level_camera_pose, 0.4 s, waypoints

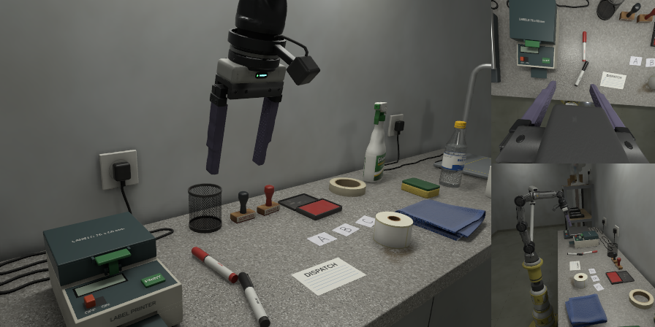R -9 142 500, -14 97 20, 81 -1 59, 68. Camera 407, 1 28 96, 100 -2 0
R498535375486597520581499559068

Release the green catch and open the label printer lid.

R475544369476591534581500559068
